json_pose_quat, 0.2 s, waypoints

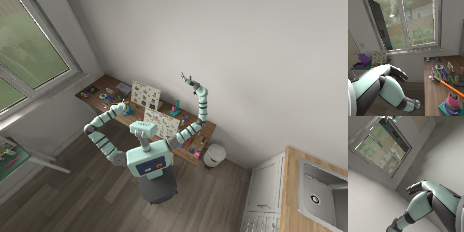R 484 -479 682, 99 -5 16, -3 88 47, 81, tips 13 -10 103, 18 89 104, 3 90 105. L 601 179 382, 57 -6 -82, -26 -96 -11, 56, tips 13 -5 104, 17 -74 105, 4 -74 105. Base. Camera -331 -59 1370, 54 -21 -82, -34 -94 2
{"right": {"position": [0.484, -0.479, 0.682], "rotation": [0.743, 0.174, 0.624, 0.168], "gripper": 0.081, "thumb": [0.013, -0.010, 0.103], "index": [0.018, 0.089, 0.104], "middle": [0.003, 0.090, 0.105]}, "left": {"position": [0.601, 0.179, 0.382], "rotation": [0.013, -0.942, 0.144, -0.302], "gripper": 0.056, "thumb": [0.013, -0.005, 0.104], "index": [0.017, -0.074, 0.105], "middle": [0.004, -0.074, 0.105]}, "base": [0.000, 0.000, 0.000]}

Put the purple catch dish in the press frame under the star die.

{"right": {"position": [0.521, -0.490, 0.593], "rotation": [0.680, 0.141, 0.713, 0.099]}, "left": {"gripper": 0.057}}
